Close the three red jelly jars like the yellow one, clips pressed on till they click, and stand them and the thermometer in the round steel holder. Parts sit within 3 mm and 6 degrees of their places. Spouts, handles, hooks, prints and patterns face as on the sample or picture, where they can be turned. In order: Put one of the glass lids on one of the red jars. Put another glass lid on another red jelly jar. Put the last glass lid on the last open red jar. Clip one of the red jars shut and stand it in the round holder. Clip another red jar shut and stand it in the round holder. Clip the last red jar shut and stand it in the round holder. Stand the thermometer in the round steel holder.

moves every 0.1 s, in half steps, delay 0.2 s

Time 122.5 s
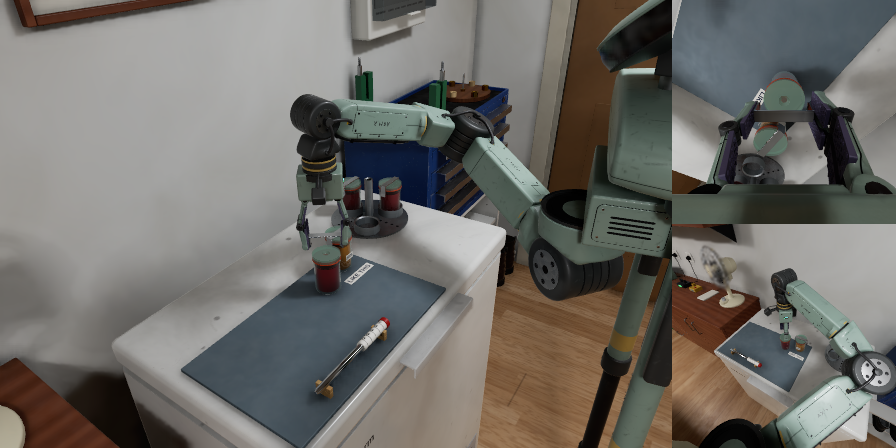C530 R490632470500600500400500502063e565598512

R500532500
R500528500
R500524500
R500520500
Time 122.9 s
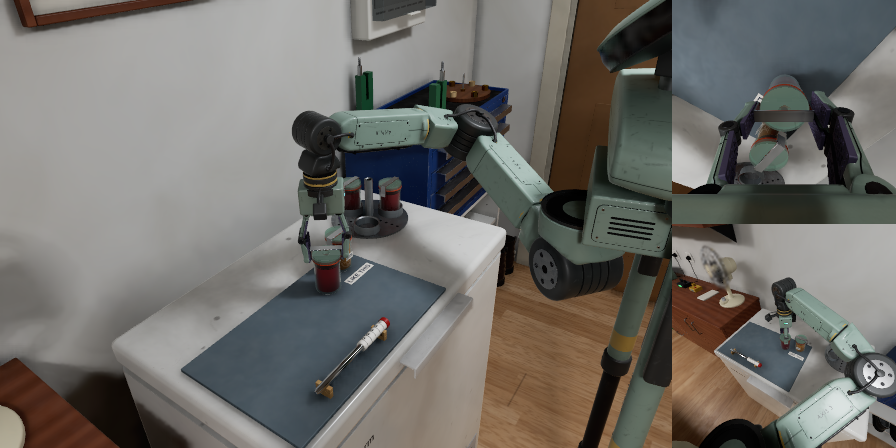C530 R490639470500600500400500502063e567597512

R500524500
R500530500
R502532501
hold
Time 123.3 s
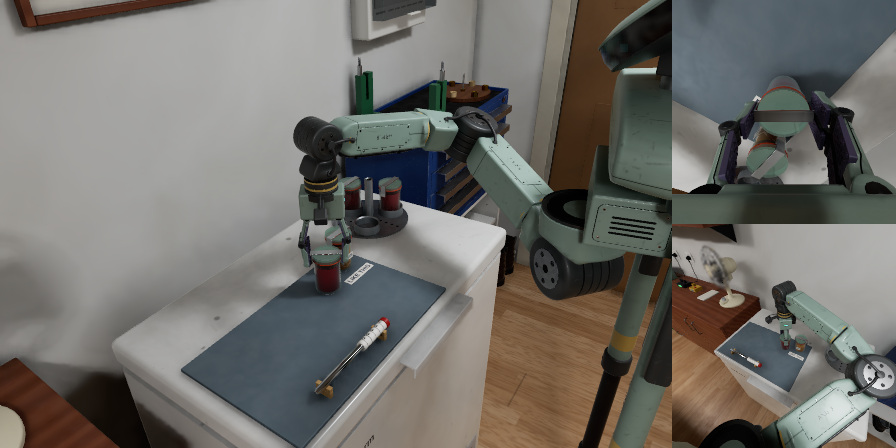C530 R490641470499600500400499502063e567598513

hold
R502510501
R502484501501498498500
R502440501501488498500
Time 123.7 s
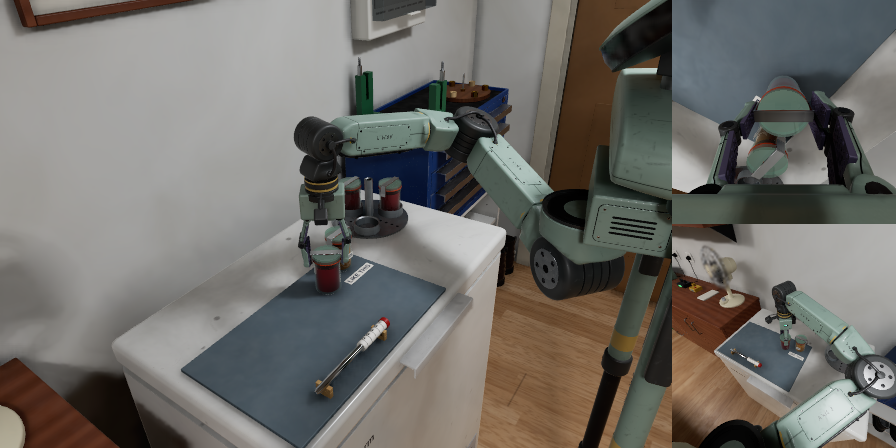C530 R490641470499600500400499502063e568598513

R501396502500476500500
R503380505500470500500
R503386511500468500500
R510414523500474500500
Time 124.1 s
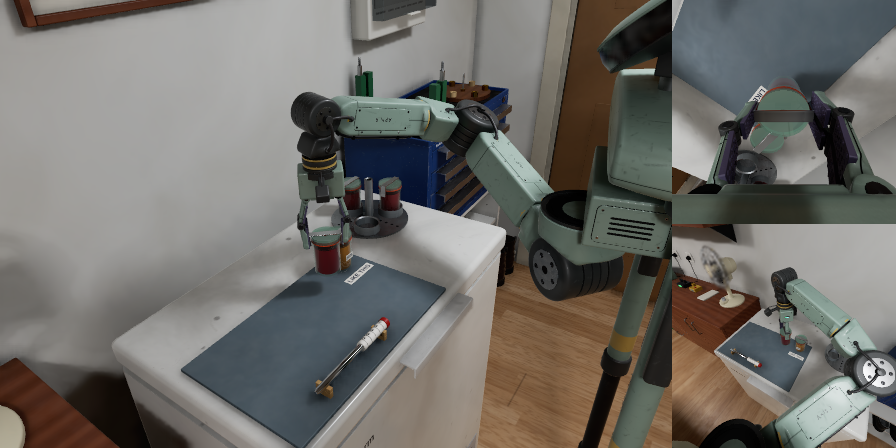C530 R490627471500600500400500490063e567594511

R516450540500478500500
R527480569500476500500
R536494595500472500500e561500519
R544502605500470500500e572496517
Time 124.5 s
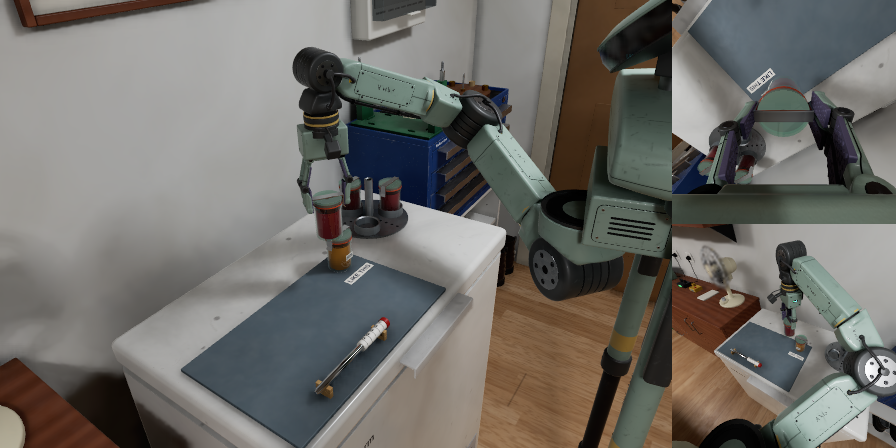C530 R492612477500600500404500471063e567589509

R544504605502470501500e570490511
R541510607502468501500e561504512
R541514607501468498500e556504509
R542524605501468498500e552506508
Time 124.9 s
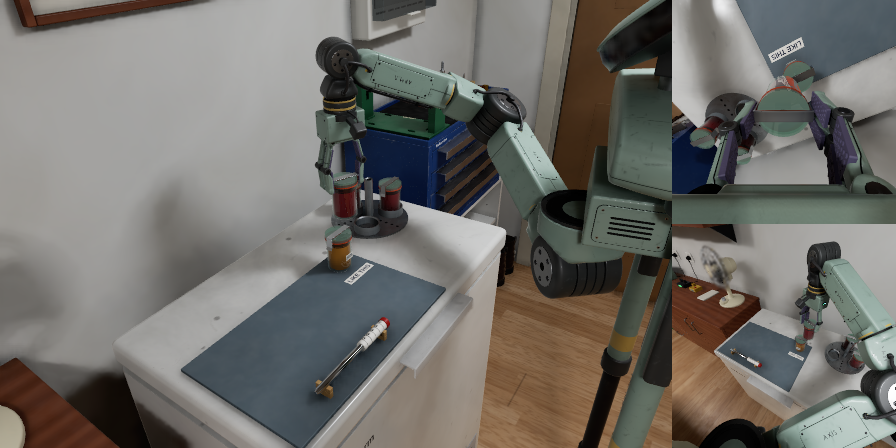C530 R501613499500600500413499451063e581589513

R539534600502470501500e547518511
R536554589502470501500e542524512
R530568574500470500500e541522509
R517564544500476500500e529522508
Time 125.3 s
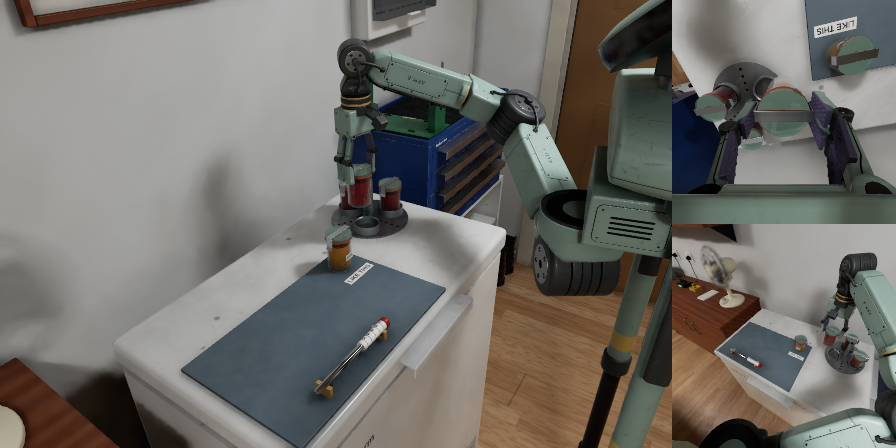C530 R510619522500600500427500432063e592591515

R507550519502482501500
R501526504
R500508500
hold
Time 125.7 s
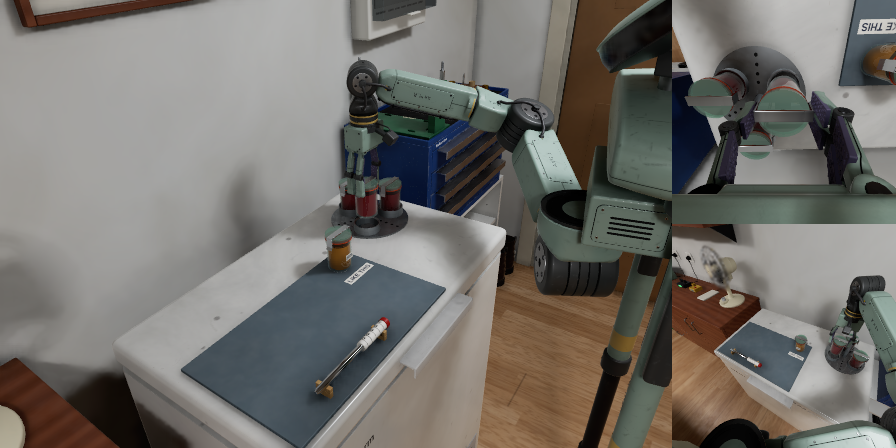C530 R513632530500600500439500421063e598597517

hold
hold
R501512498
R501526498
R500532500
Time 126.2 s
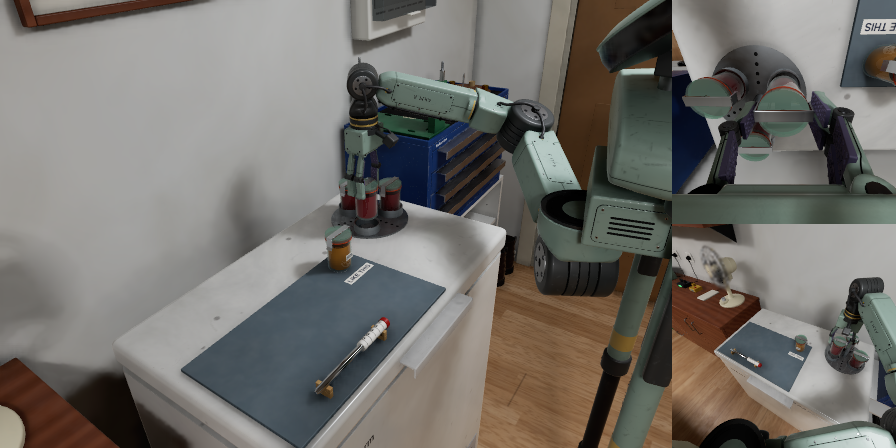C530 R513633530500600500439500421063e599598517

R500528500
R500526500
R500522500
R500512500
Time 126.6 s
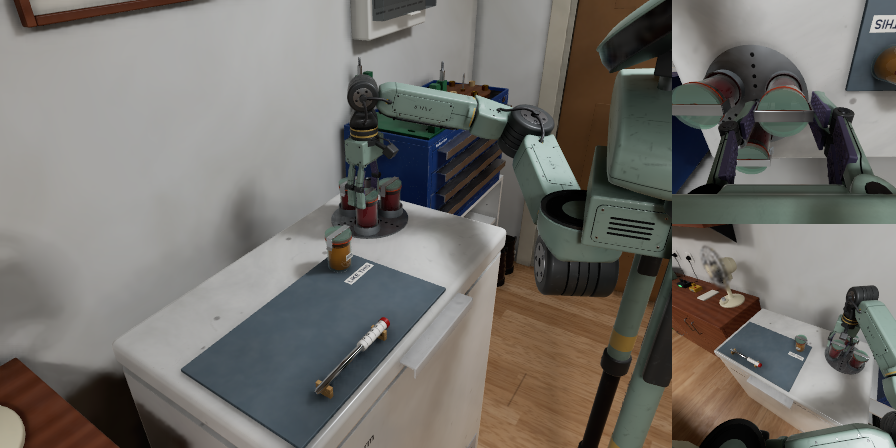C530 R513639530500600500438500421063e599601518

hold
hold
R502502501500500500514
R502500501
hold
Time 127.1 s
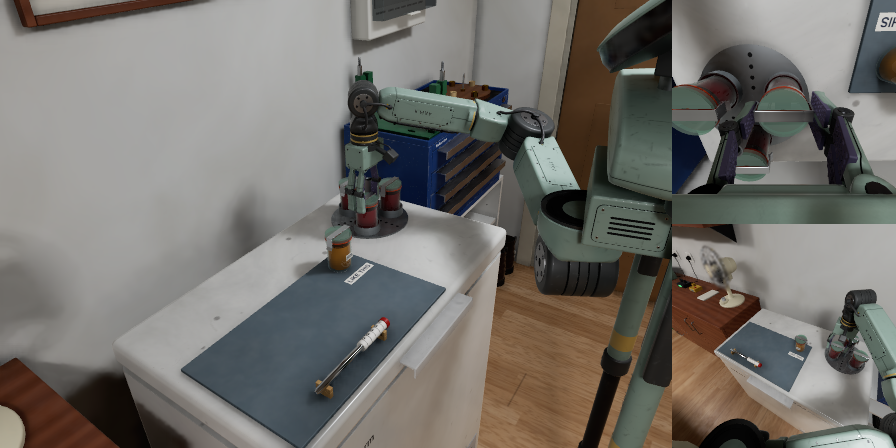C530 R513642530500600500438500421063e600602519

R500494500
R498480499
R499462498498502499500
R500436494496514499500
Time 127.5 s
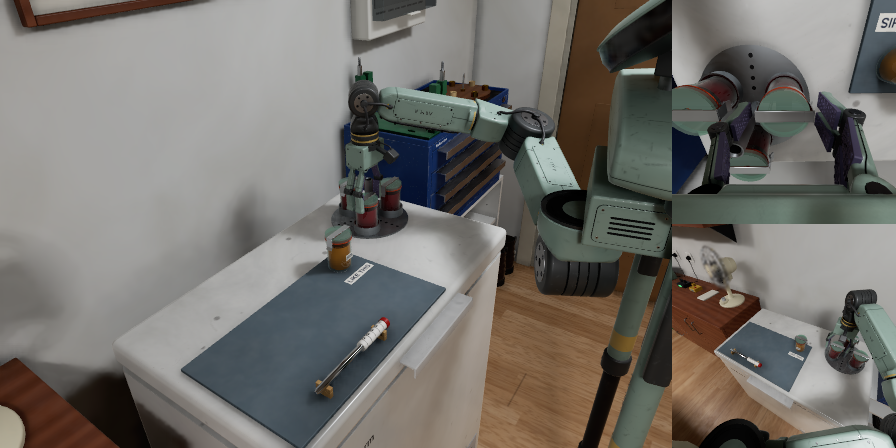C530 R513641530500600500438500421077e600602519

R500416484494526498500
R497410464492534500500
R497424443490536499500
R496444422490538497500
